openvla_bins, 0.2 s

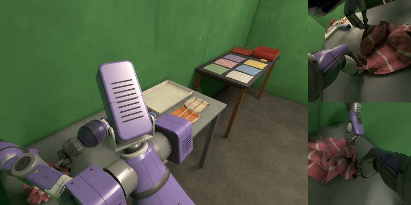R -442 320 929, -4 83 56, -78 -37 50, 0, tips 17 39 125, 22 51 125, 8 49 126, -12 47 122. L -624 340 962, -3 82 57, -87 26 -42, 0, tips 14 -38 125, 22 -49 125, 5 -43 124, -13 -47 122. Base. Camera 1702, 5 -83 -56

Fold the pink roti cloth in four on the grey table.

128 128 128 128 128 128 1 128 128 128 128 128 128 128 128 128 128 128 128 128 128 128 128 128 128 0 128 128 128 128 128 128 128 128 128 128 128 128 128 128 128
